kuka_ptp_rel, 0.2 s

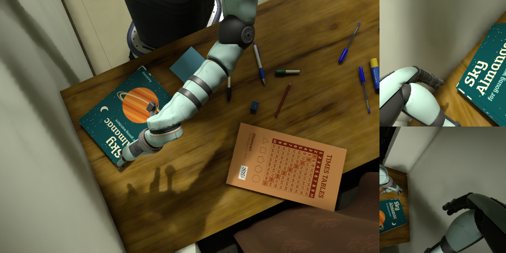R joints 144 49 -89 95 -105 102 -137, 406 -13 522, 0 0 -100, 100 0 0, 81, tips 13 -10 103, 18 89 104, 3 90 105. L joints 57 28 -30 54 75 -63 -9, 669 176 85, 13 4 -99, -76 65 -8, 81, tips 13 8 104, 18 -85 106, 4 -87 105. Torso joints 320. Camera 650 333 1087, -11 -4 -99, -35 94 0

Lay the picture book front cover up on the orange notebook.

L: PTP_REL {A1 1.91, A2 -2.28, A3 -0.32, A4 -5.91, A5 -2.78, A6 1.24, A7 6.81}
